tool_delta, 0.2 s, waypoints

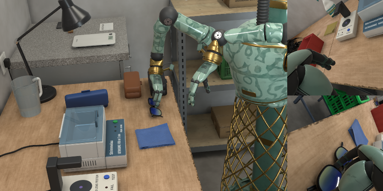R -5 849 1550, -25 97 4, 13 7 -99, 34, tips 13 6 105, 13 70 105, 6 37 57. L 144 649 1206, 0 100 0, 66 0 75, 81, tips 13 10 103, 18 -89 104, 3 -90 105. Camera 867, -3 47 88, 100 6 0

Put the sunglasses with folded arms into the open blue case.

R500500499500500500485t501507500i501492500m500500498 L500500500500500500500
